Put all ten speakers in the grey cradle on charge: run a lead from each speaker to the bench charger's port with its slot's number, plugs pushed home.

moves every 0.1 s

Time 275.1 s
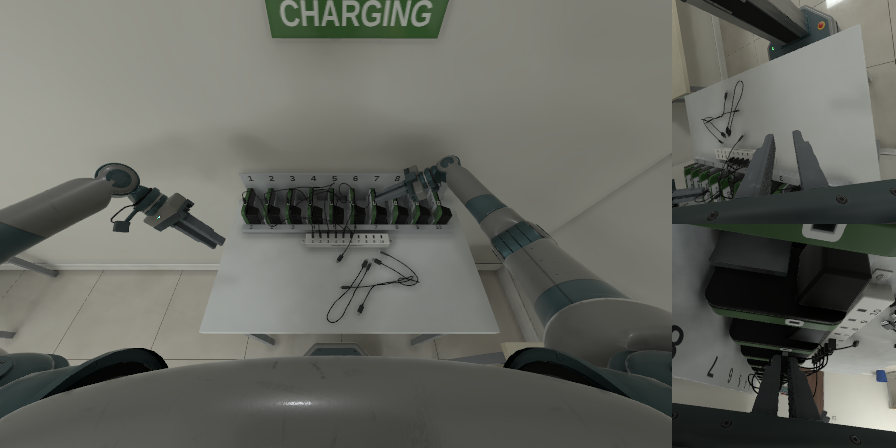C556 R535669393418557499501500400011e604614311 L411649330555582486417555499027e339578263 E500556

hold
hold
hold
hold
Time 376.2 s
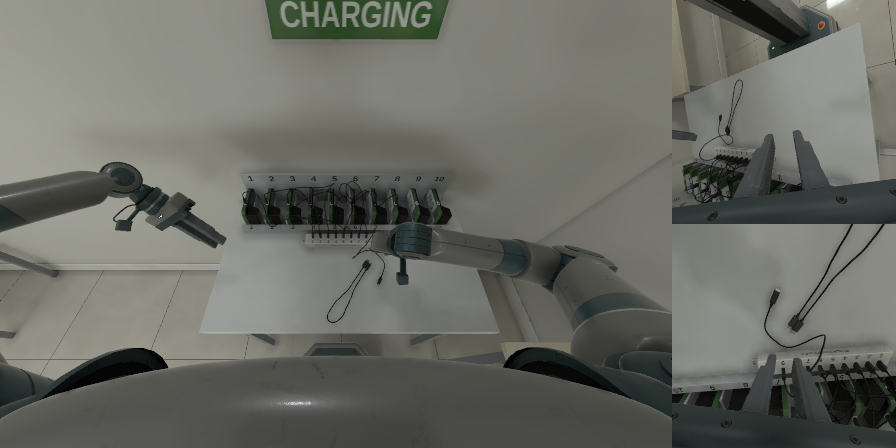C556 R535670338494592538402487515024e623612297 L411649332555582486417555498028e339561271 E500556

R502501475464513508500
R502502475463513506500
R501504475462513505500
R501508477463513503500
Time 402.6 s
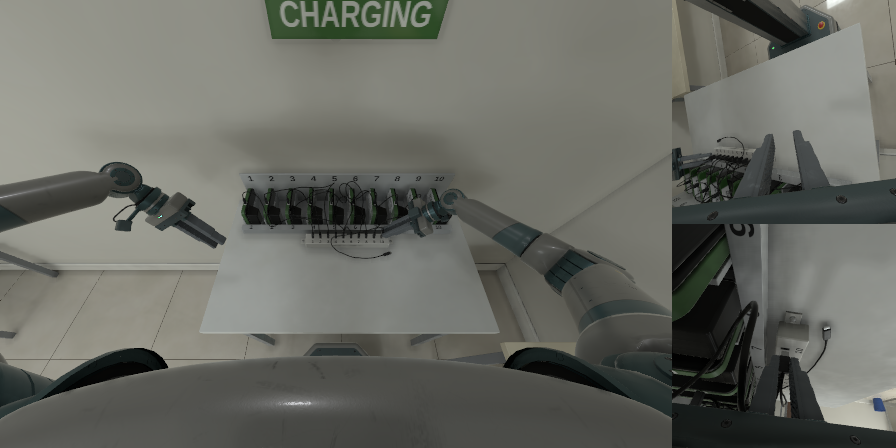C556 R543687365429571499501500400015e627612293 L411649331555582486417555498028e338561271 E500556

R500502499
R500504499
R500505499
R501506499
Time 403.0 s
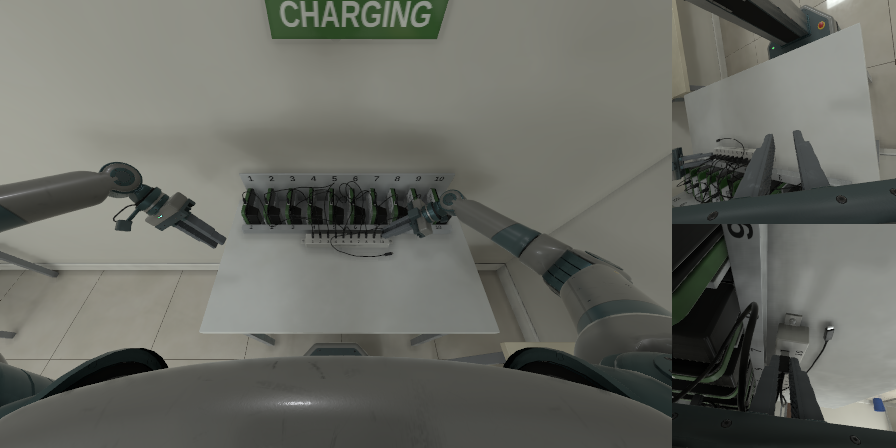C556 R543688365429570499501500400015e626613293 L411649331555582486417555498028e338561271 E500556

R501506499
R500507499
R500508499
R500510499
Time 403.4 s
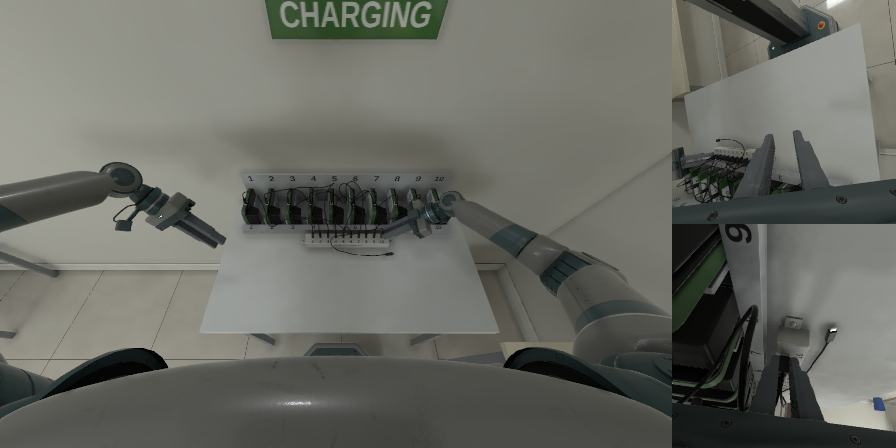C556 R543689366429570499501500400015e625614293 L411649332555582486417555498028e338561271 E500556

R500510498
R500510498
hold
hold
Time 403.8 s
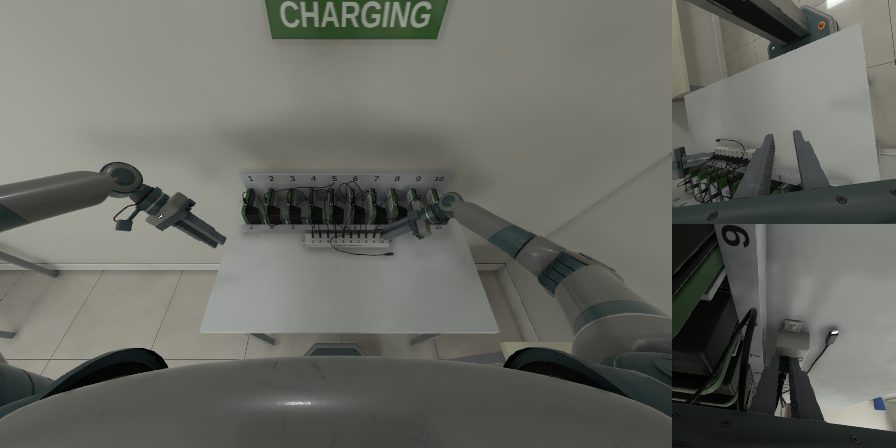C556 R543691366428570499501500400015e624615293 L411649332555582486417555498028e338561271 E500556

R500503499500500500500
R500500499500500500513e500498503
R500499499
R500497500500500500500
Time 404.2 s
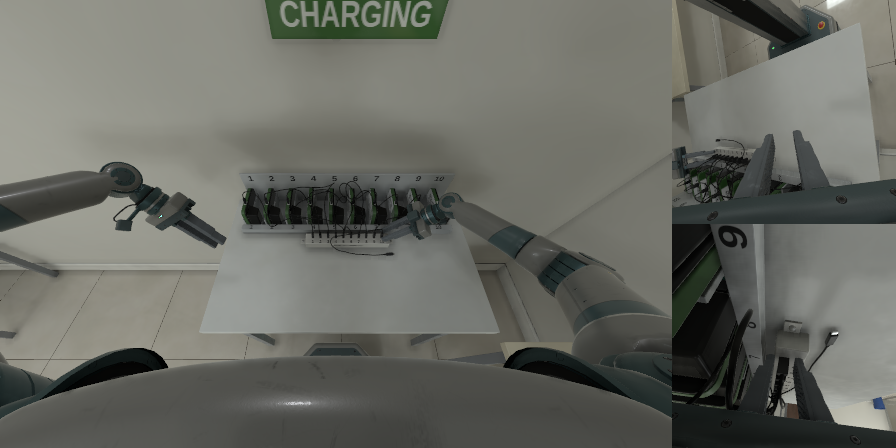C556 R543691365428569499501500400028e625614293 L411649332555582486417555498028e338561271 E500556

hold
hold
R504496498
R508492499
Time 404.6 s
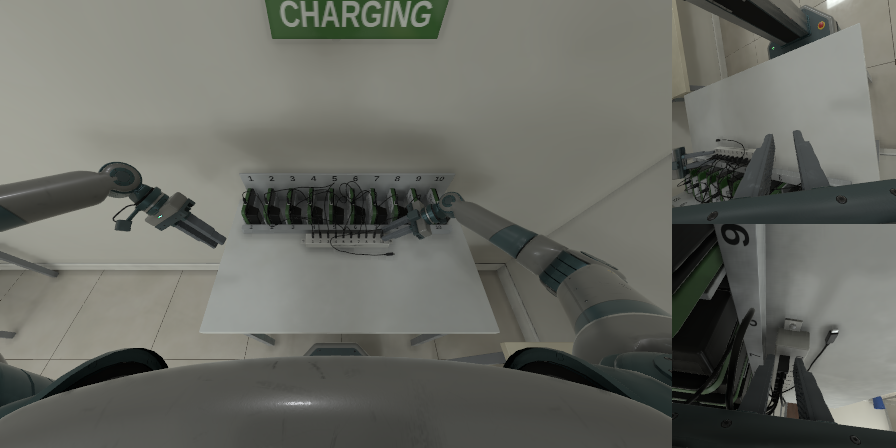C556 R543690365428569499501500400028e625614293 L411649331555582486417555498028e338561271 E500556

R517484499
R525476499
R534468499500500499500
R539462498500500498500
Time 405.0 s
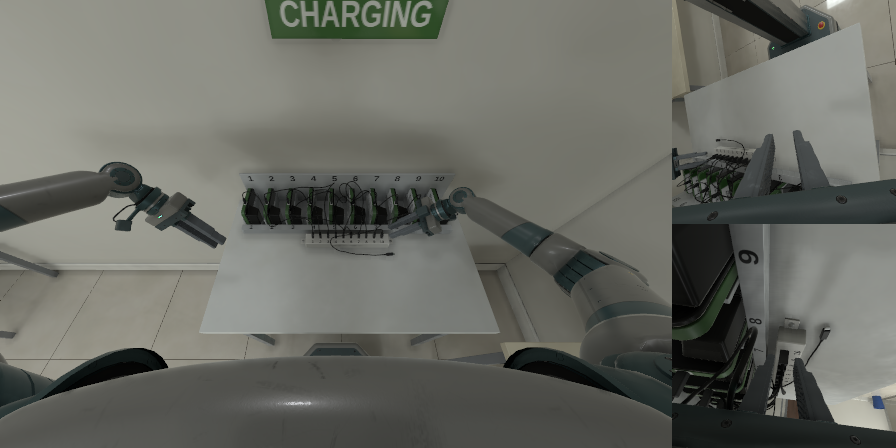C556 R550683365428570499501500400028e631609291 L411649331555582486417555498028e338561271 E500556

R536462496501500493500
R528466493501499487500
R514476489501498479500
R503485486500498472500
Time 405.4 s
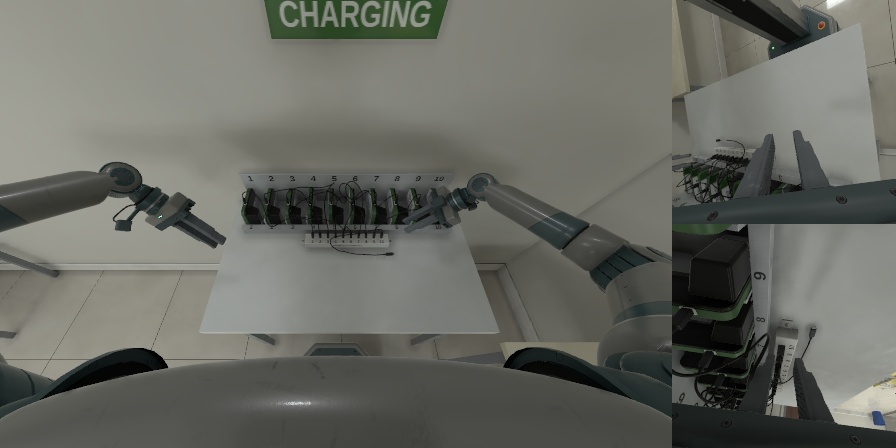C556 R560672364439579500502501400028e639599289 L411649331555582486417555498028e338561271 E500556

R493494483500497467500e494478528
R489499483501497464500
R486502483501497463500
R486503484501498462500
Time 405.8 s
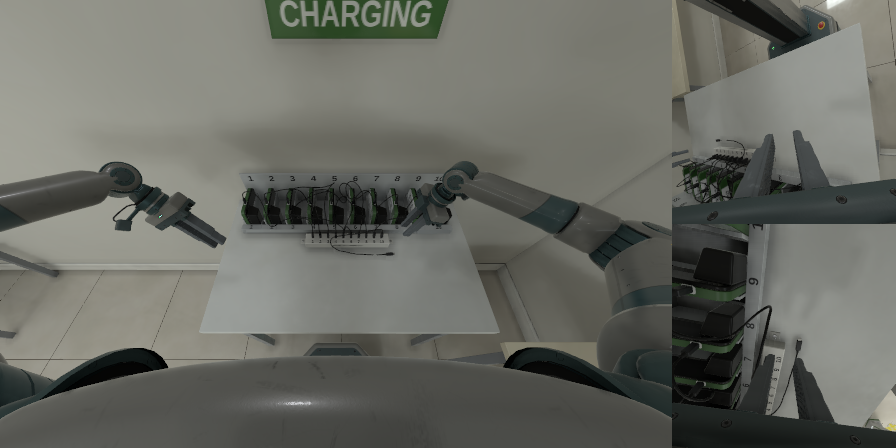C556 R558671358475597499506501400028e635593300 L411649332555582486417555498028e338561271 E500556

R486504484501498462500
R486505485501498462500
R487509485500497463500
R488514487499497465500e428510544
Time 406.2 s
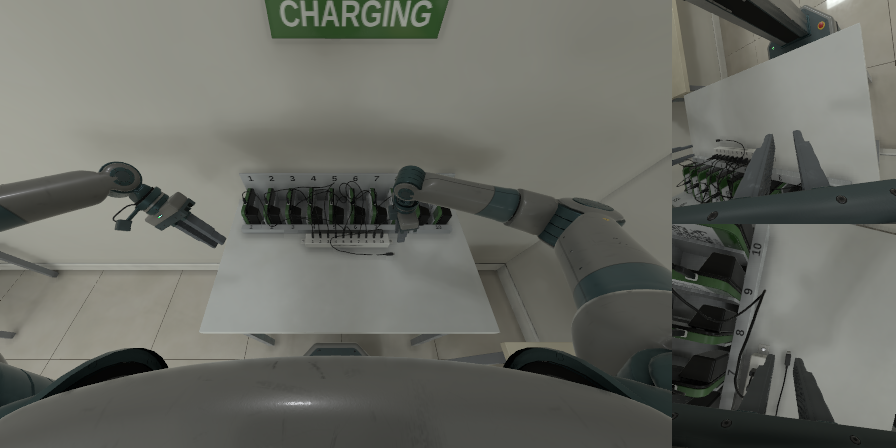C556 R553673353519598501508500400028e616596316 L411649331555582486417555498028e338561271 E500556

R490525489499498471500e434508535
R493533492500498478500e443505527
R497539494500499486500e459505517
R500537497e472508508
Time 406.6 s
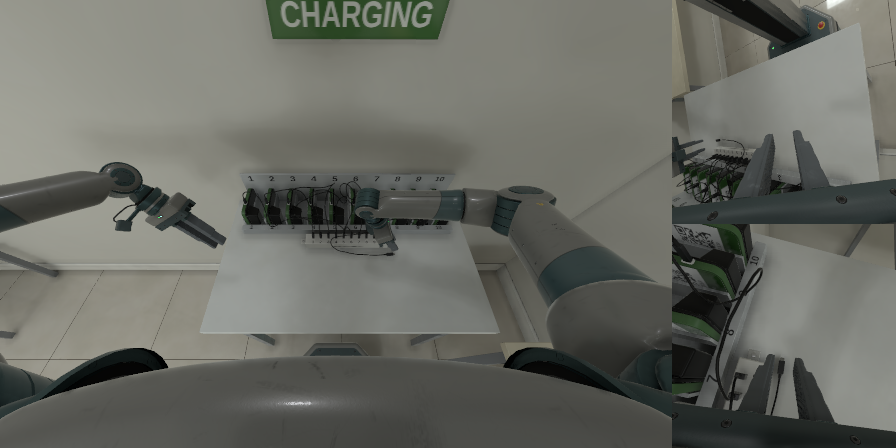C556 R550684350547588502510497401028e597599325 L411650331555582486417555498028e339561271 E500556

R501529498
R501519498500500500500
hold
R500503499
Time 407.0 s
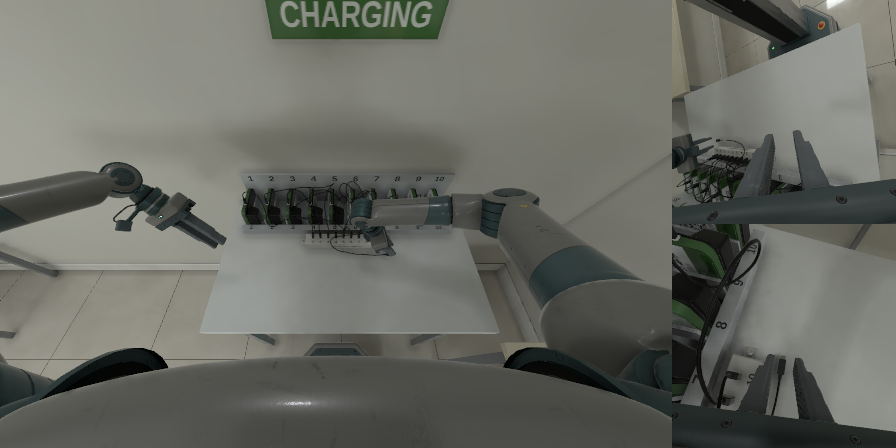C556 R550692350549587502510496401028e593601325 L411649331555582486417555498028e339561271 E500556

hold
hold
hold
hold
R501503499501501500496
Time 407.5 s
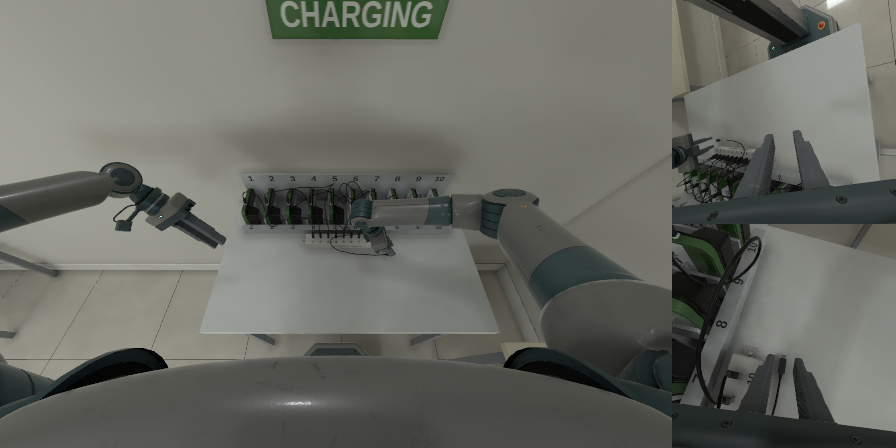C556 R550692350549587502510496401028e593602325 L411650331555582486417555498028e339561271 E500556

R502507499502502499500
R502513499503502499500
R502517499503502499500
R502517498
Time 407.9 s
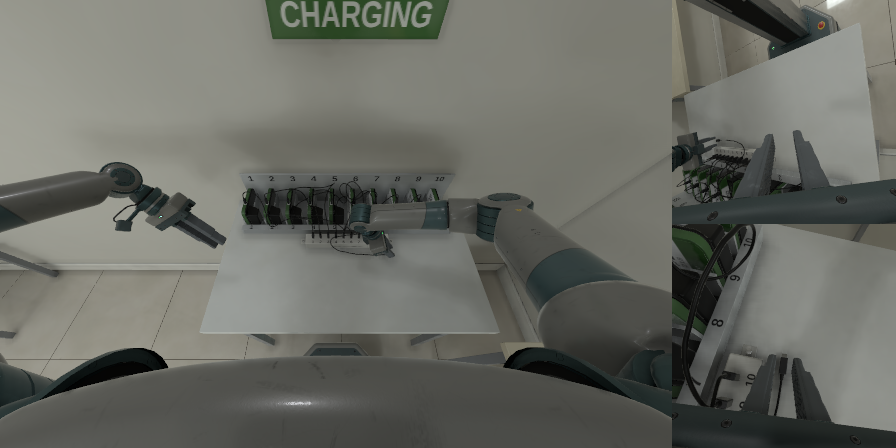C556 R550697350550587503507499400024e592604324 L411650331555582486417555498028e339561271 E500556

R502514499
R501509499
R500506499
hold
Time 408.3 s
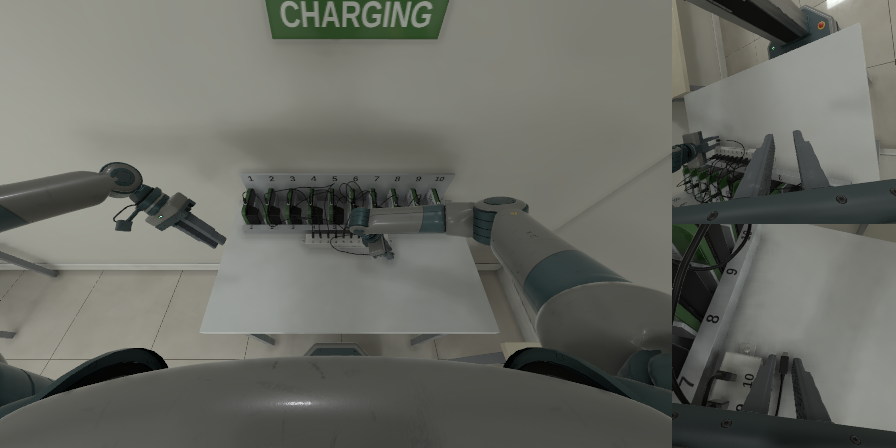C556 R550700350550587503507500400024e590606323 L411650331555582486417555498028e339561271 E500556

R501501499
R501501499500500500476
hold
hold
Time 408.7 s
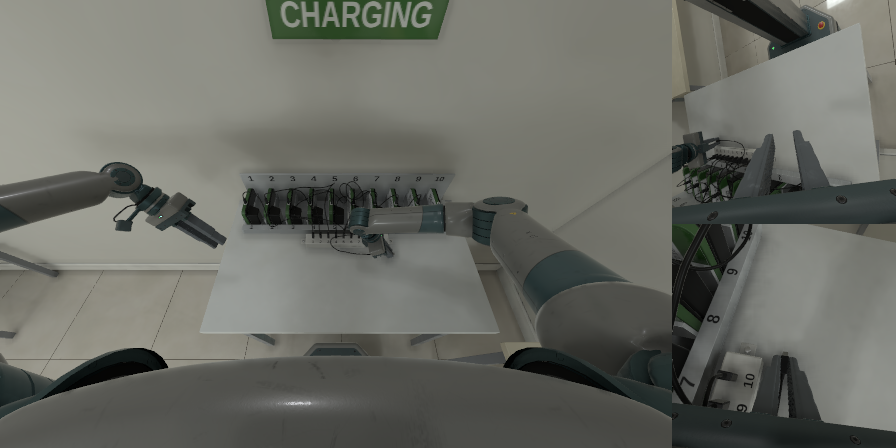C556 R551700350550586503507500400011e590606323 L411650331555582486417555498028e339561271 E500556

hold
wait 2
R501496498
R501491499500501500500
R501482500502504499500
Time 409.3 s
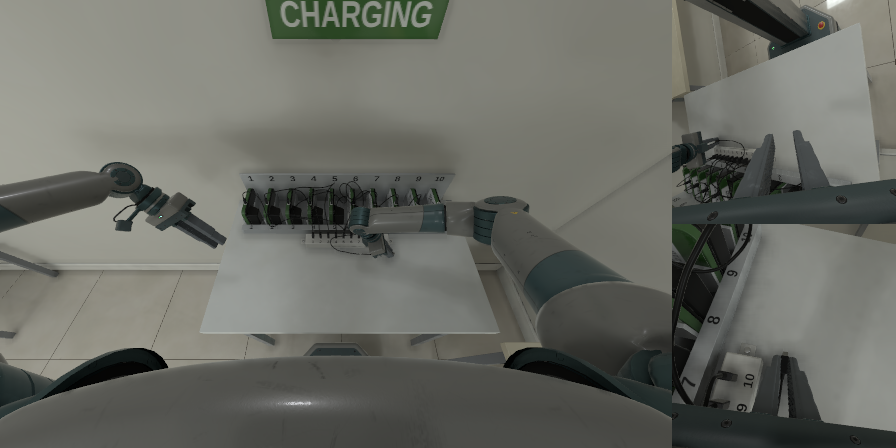C556 R550699350550586503507500400011e591606323 L411650331555582486417555498028e339561271 E500556

R501475501505508499500
R502467501509514497500
R503461502513520497500e501483510
R504458504516526496500e496471518
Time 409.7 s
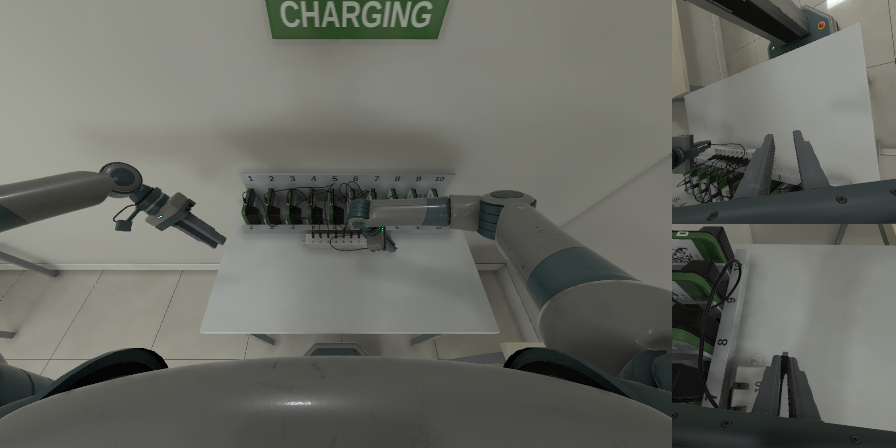C556 R551689351552585504493509401011e592603325 L411649331555582486417555498028e339561271 E500556

R505458506518530495500e492461524
R506458508520531495500e489454526
R507459510521532494500e487452525
R509459512522531495500e487449523
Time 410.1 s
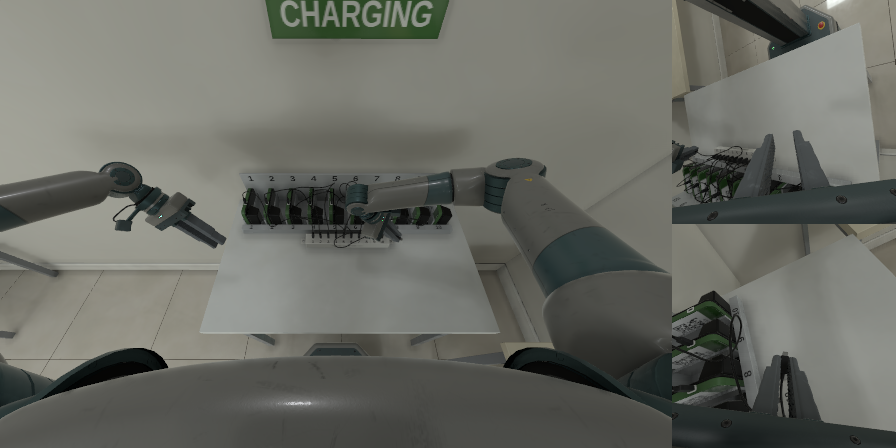C556 R553673354559581504456536418011e590588333 L411649331555582486417555498028e339561271 E500556

R510461514522531495500e485448521
R512461516523531495500e484446519
R514463518524531495500e487454514
R515464520525530495500e492464509
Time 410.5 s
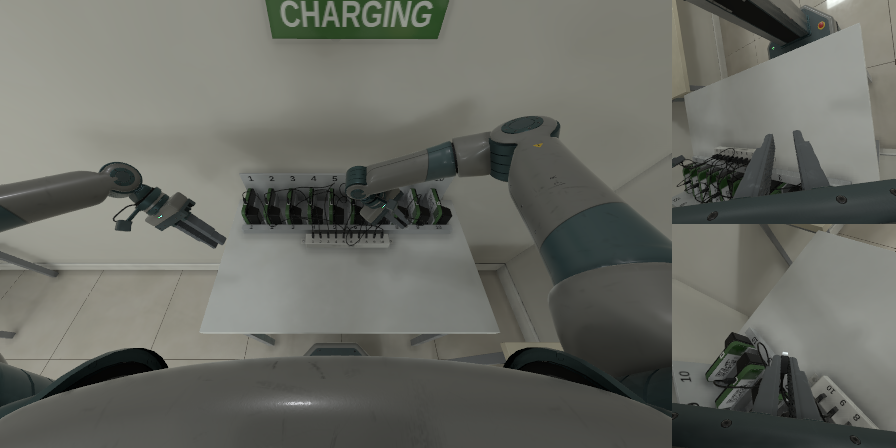C556 R556660360565576503434558452011e586570339 L411649331555582486417555498028e339561271 E500556

R516466521525529494500e491468507
R518468522525528494500e494471505
R519470524526527494500
R520472525527527494500
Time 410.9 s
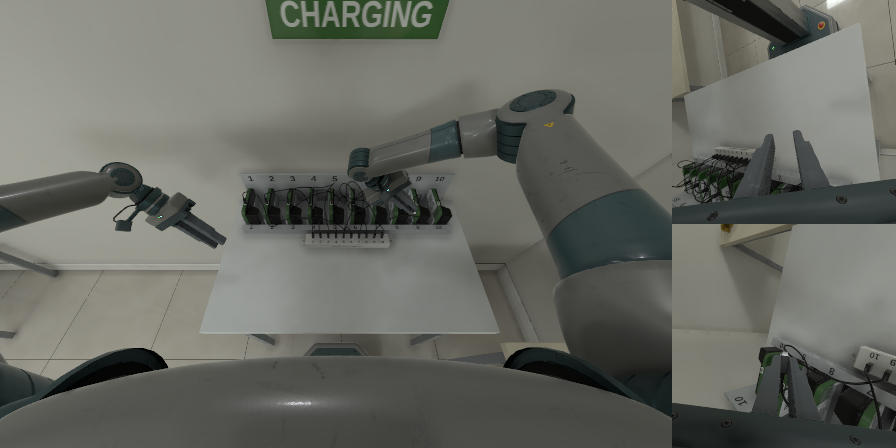C556 R562650368571571502429571496011e584559341 L411649331555582486417555498028e339561271 E500556

R522474526527527494500
R524476527528526494500e499492501
R525479527528525494500e494484502
R526482528529524494500e493485502
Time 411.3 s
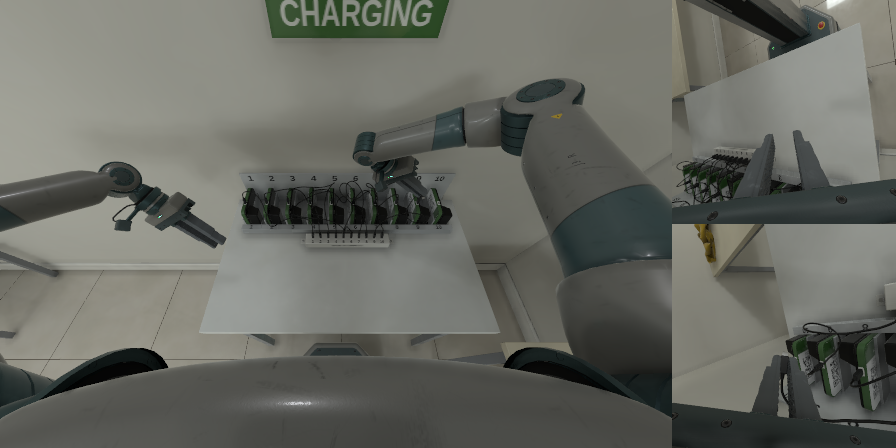C556 R570642378576565502440569541011e584556341 L411649331555582486417555498028e338561270 E500556

R527484529530524494500e493492502
R529489528530523494500
R531493527530523494500
R533498525531522494500
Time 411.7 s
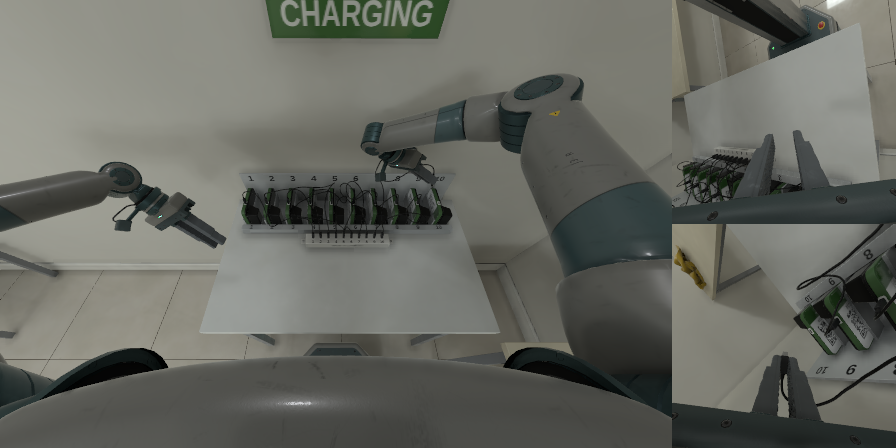C556 R580638389581559501462551577011e583554342 L411649331555582486417555498028e339560270 E500556

R533504522531522494500
R533512516532521494500
R531519510531519494500e498523498
R528526504528516495500
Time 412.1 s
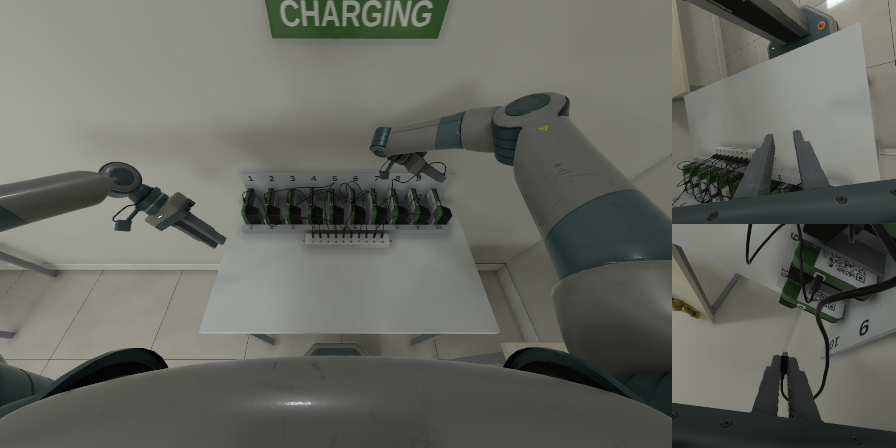C556 R590643394585553501487519597011e583561341 L411649331555582486417555498028e339561270 E500556

R524531500523513496500
R520536497516509497500
R516538495510506498500
R511538495
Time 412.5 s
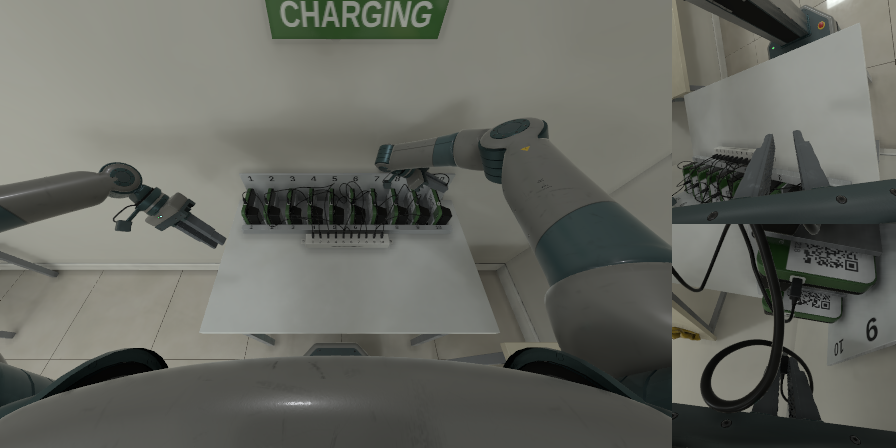C556 R597656394587550501499501600011e583571340 L411649331555582486417555498028e339561270 E500556

R507537496
R504532497
R502527498
R501519498
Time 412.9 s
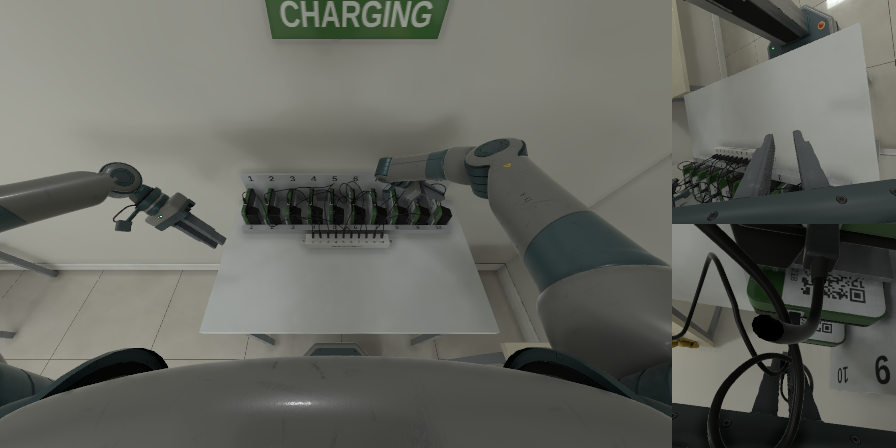C556 R598666393587550501499500600011e580580338 L411649331555582486417555498028e339561270 E500556

R501513499
hold
hold
R501500498
hold
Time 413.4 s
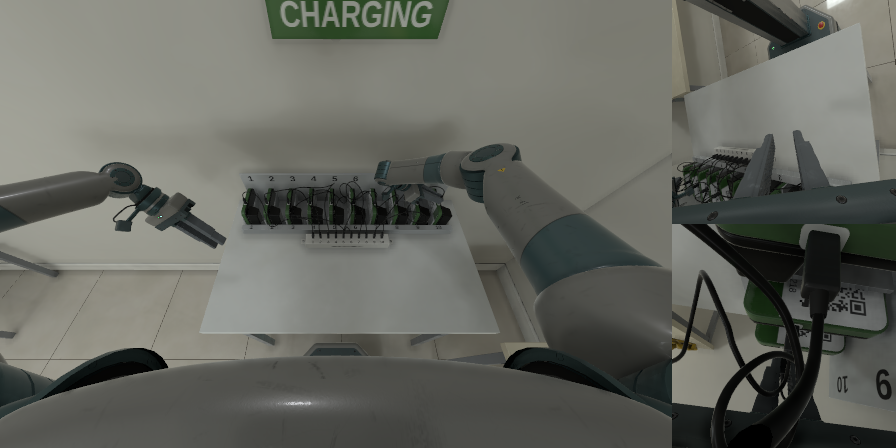C556 R598669394587550501499500600011e579583337 L411649331555582486417555498028e339561270 E500556

hold
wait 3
R501501498
R501503498
R501505498
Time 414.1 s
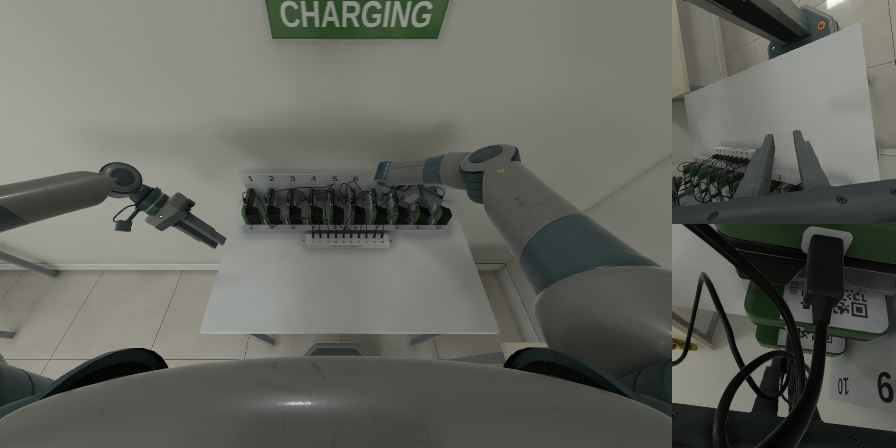C556 R598670393587550501499500600011e579584337 L411649331555582486417555498028e339561270 E500556

R501505499
R501505499
R501505499501500500500
R501506499
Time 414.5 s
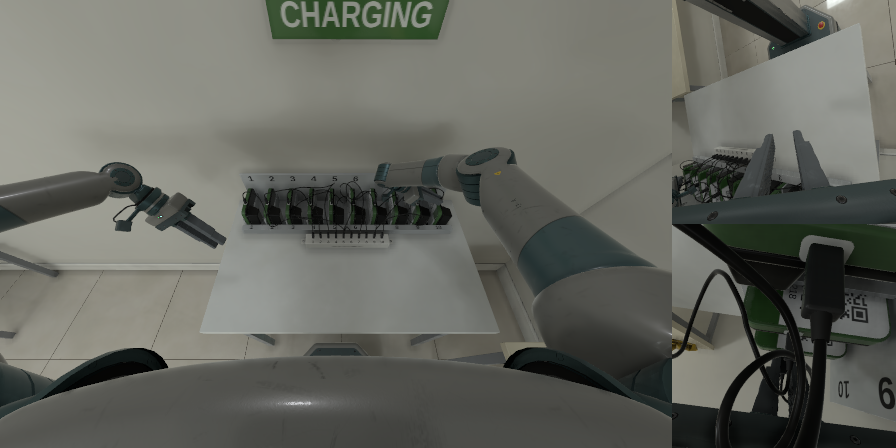C556 R598671394587549501499500600011e578585337 L411649331555582486417555498028e339561271 E500556

R500508499
R500510498
R500510498
R500509498
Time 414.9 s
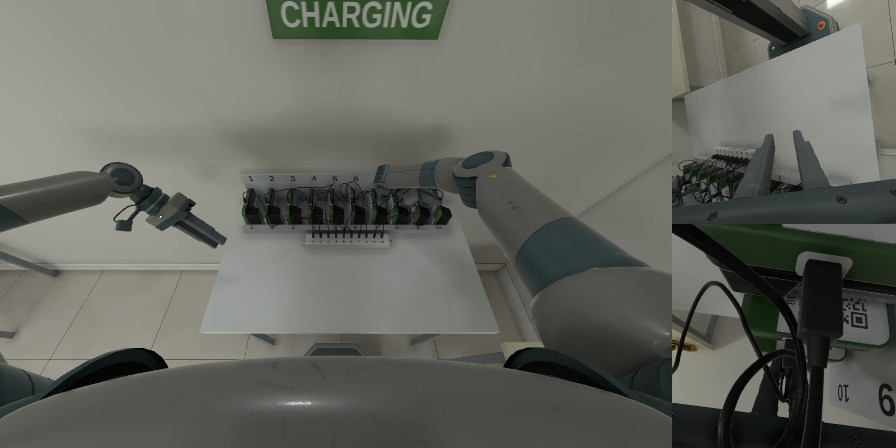C556 R599673394588548501499499600011e577587337 L411650331555582486417555498028e339561271 E500556

hold
hold
hold
R501503498500500501500
R501500499500500501513
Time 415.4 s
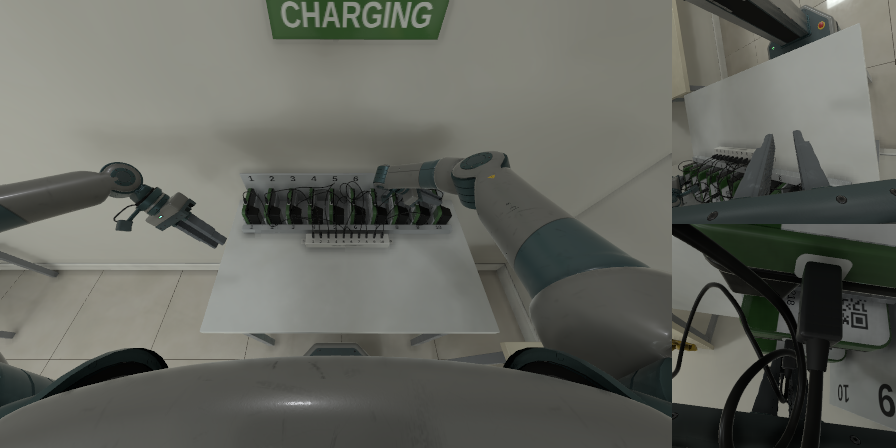C556 R599673394588548501499499600011e576587337 L411650332555582486417555498028e339561271 E500556

R501499499
hold
R501498498
R501498498501500500500
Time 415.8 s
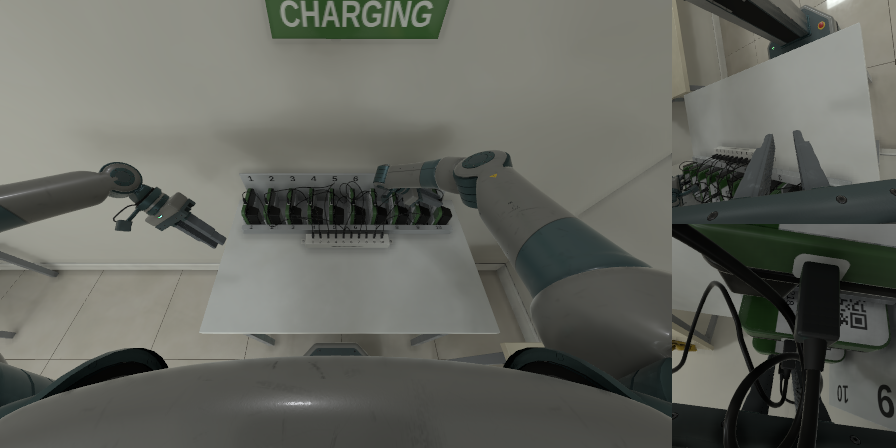C556 R598673393587549501499499600024e577586336 L411649331555582486417555498028e339560270 E500556

R501496498
R501492499
R500485499
R499479499
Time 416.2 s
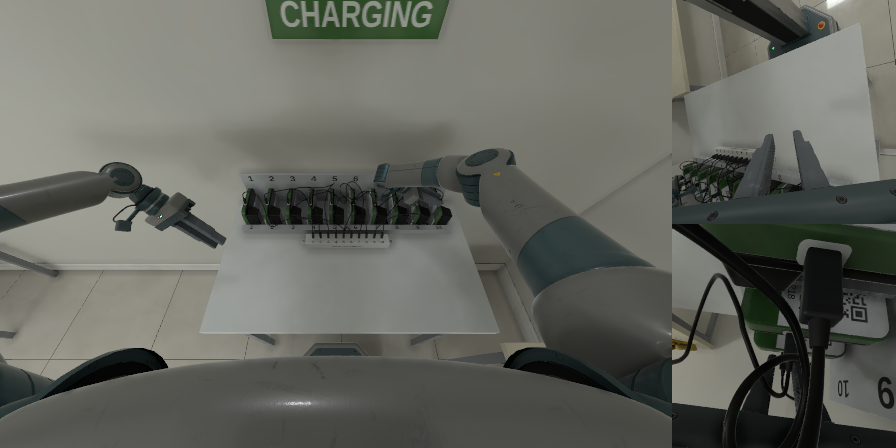C556 R598670394588548502499499600024e578585337 L411649331555582486417555498028e339561270 E500556

R497470499e506478506
R494464498e505474507
R487460498
R480457497
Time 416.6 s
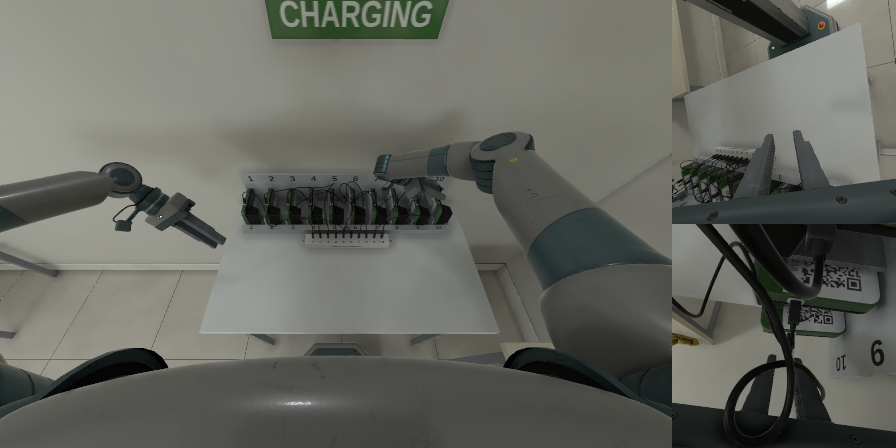C556 R596660393587549502499499600024e581576339 L411649331555582486417555498028e338561270 E500556

R475454496
R473451493499500500500
R475451489497497502500e505466504
R477454485494494505500e513462501
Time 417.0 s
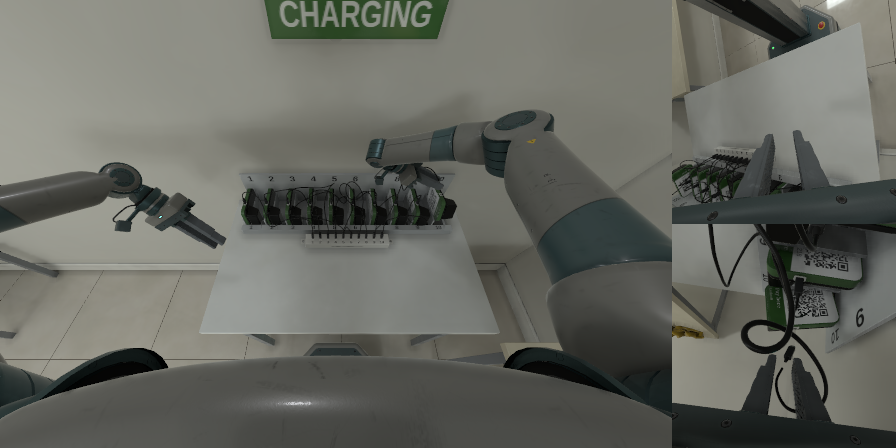C556 R587644391587550503497500600024e583566340 L411650331555582486417555498028e338561270 E500556

R480464481490488510500e524463497
R481475478487483514500e529466494
R481487474484478516500
R479496471483474517503
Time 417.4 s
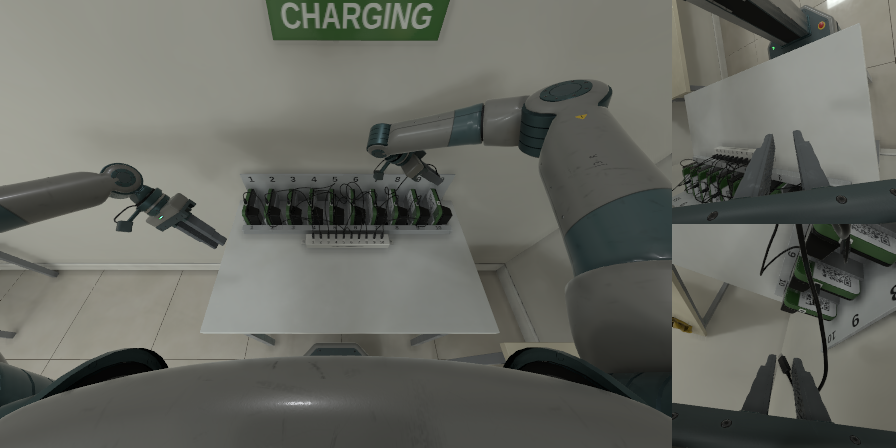C556 R580634385578562511478511597024e593554339 L411650331555582486417555498028e339561271 E500556

R478502468483471518500
R478505467485470518500
R478506467486469517500
R478508467488468516500e537493480
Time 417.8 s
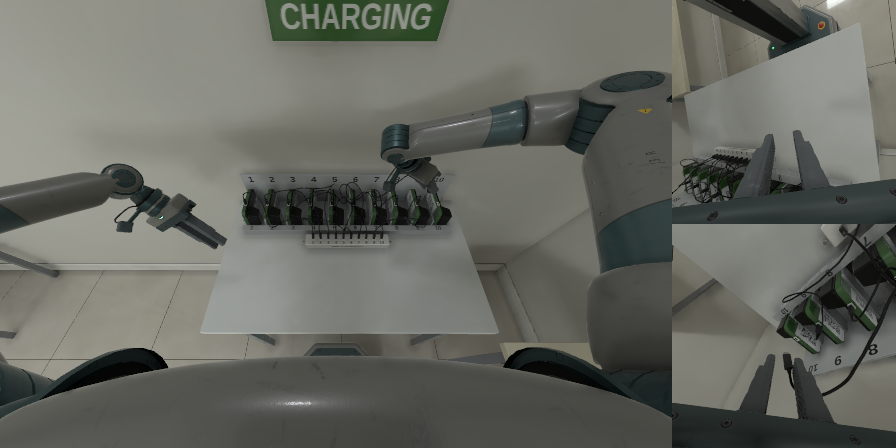C556 R572636375558579522442520579027e607549333 L411650331555582486417555498028e339561271 E500556

R478509467489466515500e535495479
R479510467491465514500e536496477
R479511467493465513500
R479510468496465513500
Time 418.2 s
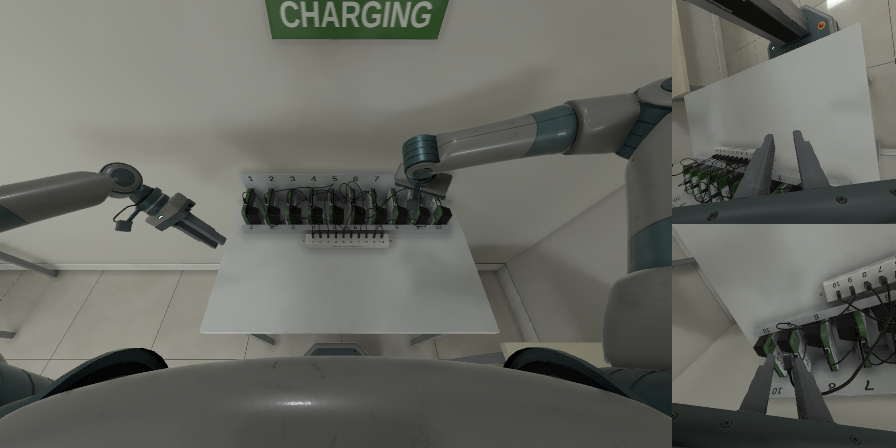C556 R565638365536588531416517551027e620546326 L411650331555582486417555498028e339561271 E500556

R479510468498464513500
R479511467500464512500
R479511467502464511500e535510469
R479512468504464511500e533511467 Le501502502
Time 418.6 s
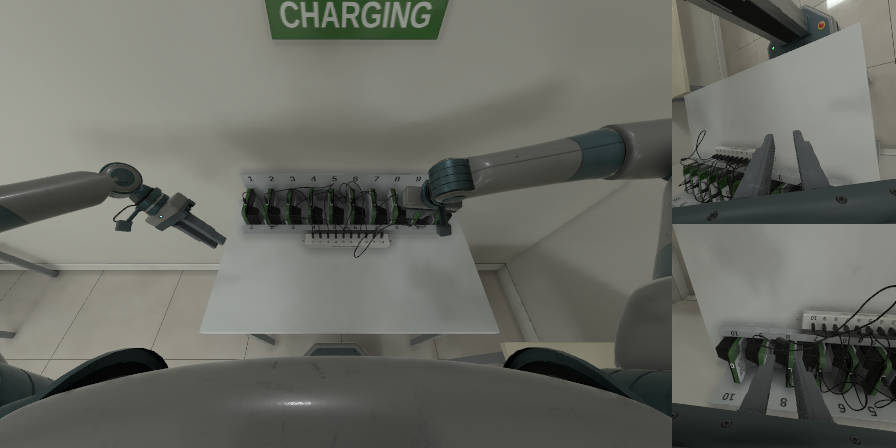C556 R558641354508592538401504511027e633550315 L411650331555582486417555498028e338561271 E500556

R479511469506464510500
R479512469508464510500
R479513468511464510500
R479513469513465510533 L501499499500500500532
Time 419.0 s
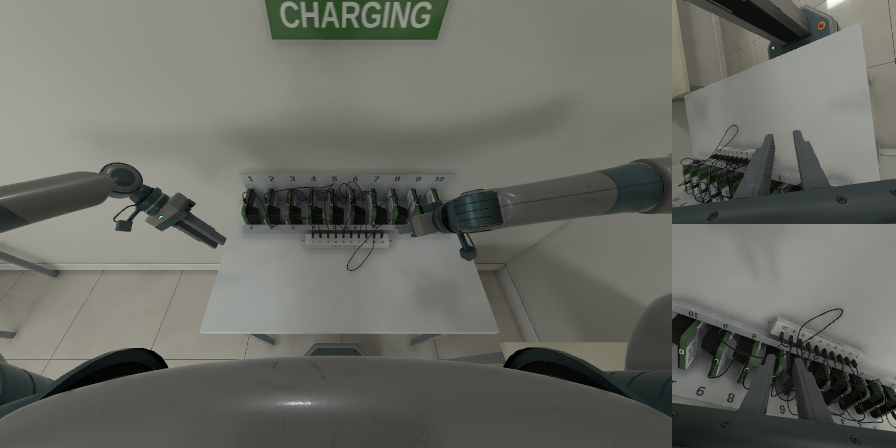C556 R549646343476587542408493462027e644555303 L411650331555582486417555498028e338561271 E500556

R480514469515466510500
R480514471516468509540e519520467 L501499499500500500540
R481515473517471509530e515520471 L500499499500500500530
R483513477516475508535e511521475 L500499499500500500527
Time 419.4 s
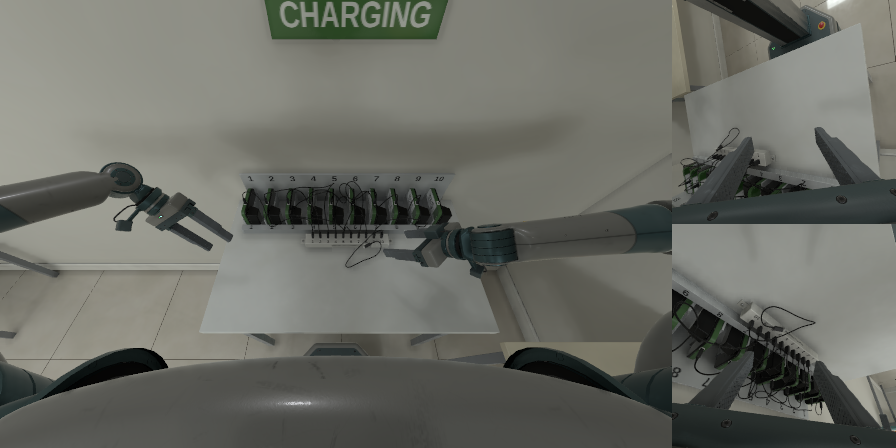C556 R542651333450575543430494429090e651562292 L411649332555582486417555498090e338561271 E500556

R487511482512481506500
R492507488509487504500
R496504493
hold
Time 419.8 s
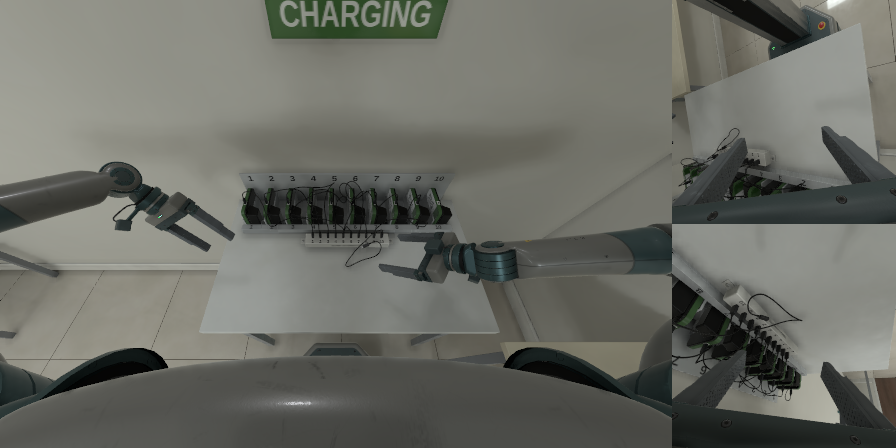C556 R538654328438567541445500417110e653567286 L411649332555582486417555498110e338561271 E500556

hold
hold
hold
hold
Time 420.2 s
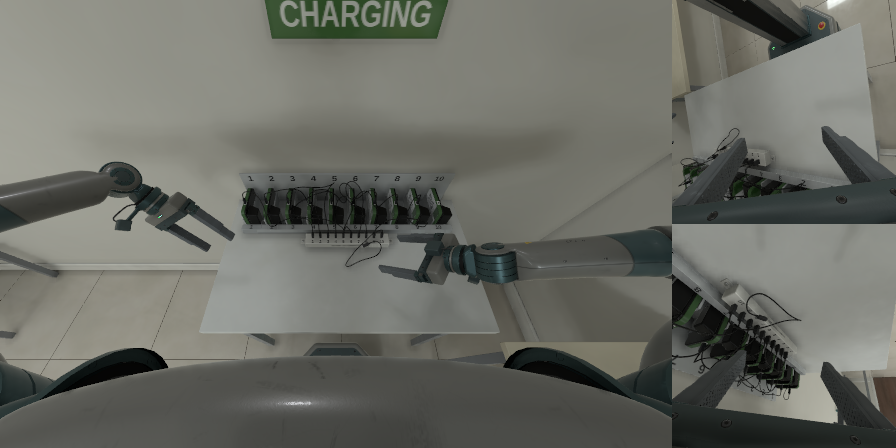C556 R538654328438567541445500417110e653568286 L411649332555582486417555498110e338561271 E500556

hold
R500501500502498498495
R500504501504495495482
R501508504508491489500
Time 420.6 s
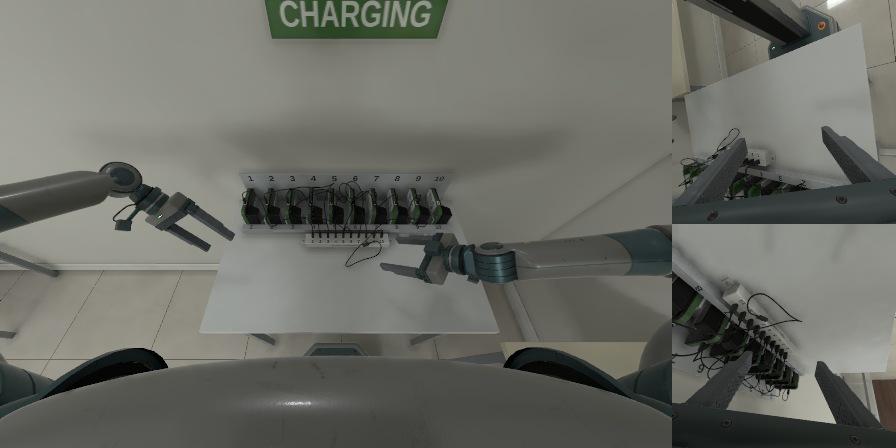C556 R538655328438567541447503415092e653568287 L411649332555582486417555498110e338561271 E500556

R501513506511488484482e487500523
R501517508515484478500e483504528
R501520509516481475483e481509528
R501521509517478473500e479510529
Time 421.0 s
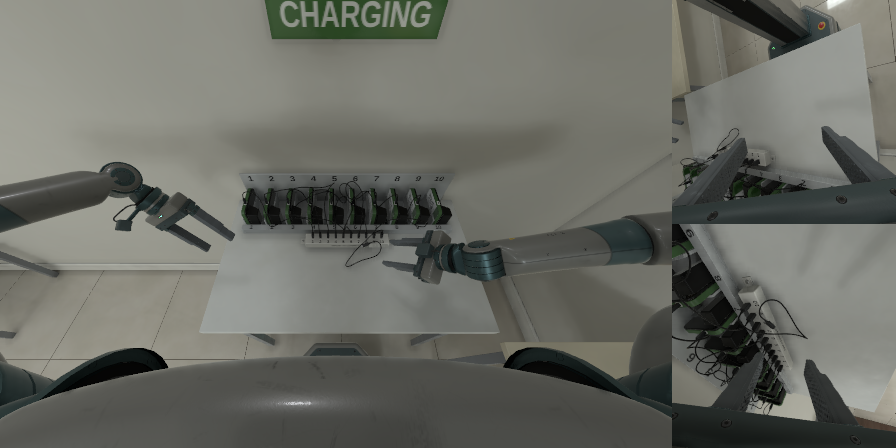C556 R539660331447573542466527410057e648569295 L411649332555582485417555498110e338561271 E500556

R501521510516477472482e476510531
R501522510515476471500e474510532
R501522510513475471489e473511531
R501522510512475471500e473512529
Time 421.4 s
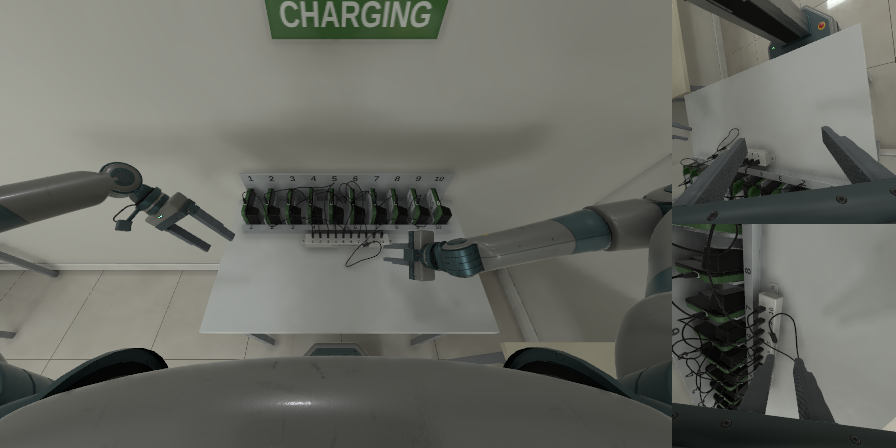C556 R539668335461581544505549413028e640573305 L411649331555582486417555498110e338561271 E500556

R501521510511474472500e471510529
R501521510509474472500e470510528
R502521511508474472500e468509528
R502521511506473471500e468511526
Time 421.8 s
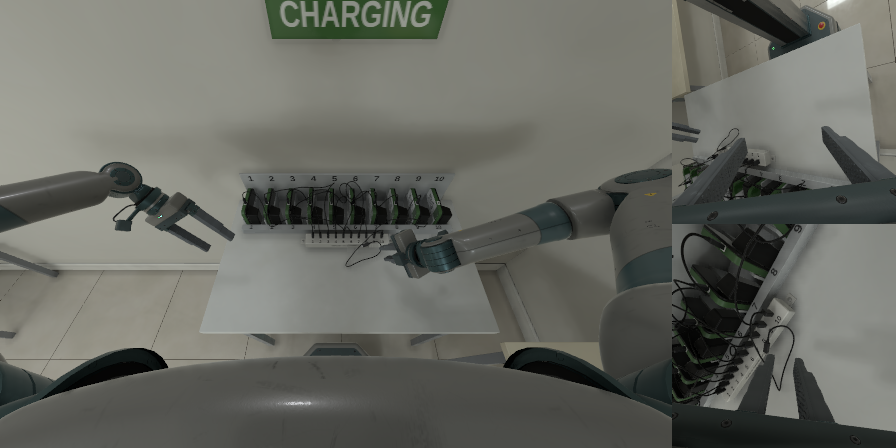C556 R539676339475586544548550428028e630576314 L411649331555582486417555498110e338561271 E500556

R502521511505472471497e467512524
R501521511504472472500e465510524
R501520512503472472500e464510523
R502520512501473473500e465508522 L501499499
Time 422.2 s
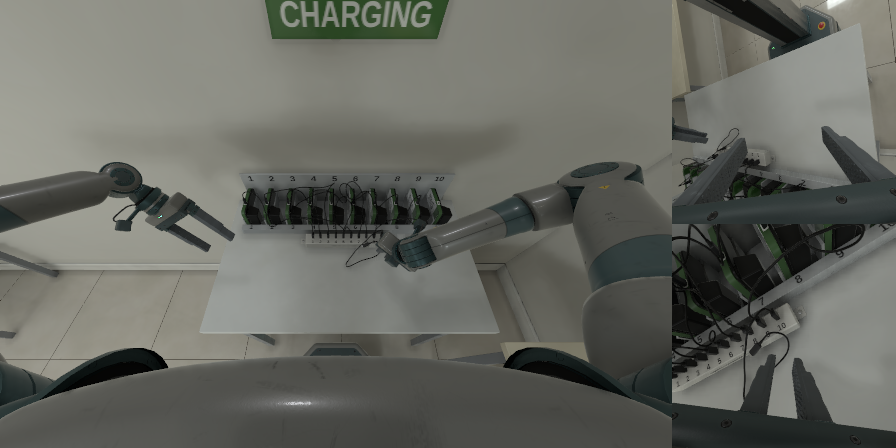C556 R539683342489590543579534449025e618580322 L411649331555582486417555498110e338561271 E500556

R502520513499474474500e468512517
R502521513499477478500e470510515
R502522512499482483500e473509512
R503522511499488489500e482512505
